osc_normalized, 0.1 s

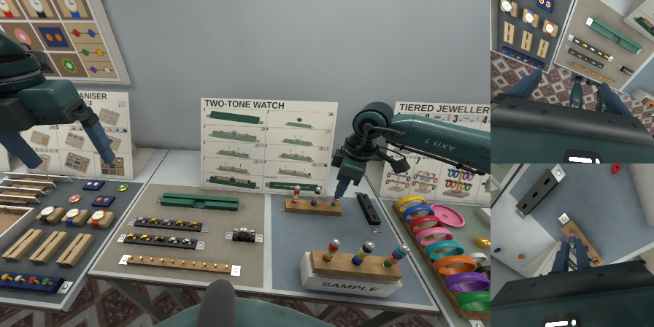R 439 -311 100, 0 0 -100, -80 60 0, 14. L 403 259 289, 1 0 -100, 0 -100 0, 110. Base. Camera 114 -10 491, 76 -9 -64, -11 -99 0

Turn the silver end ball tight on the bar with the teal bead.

[0.000, 0.000, 0.000, 0.000, 0.000, 0.000, 1.00, 0.000, 0.000, 0.000, 0.000, 0.000, 0.000, -1.00, 0.000, 0.000, 0.000]
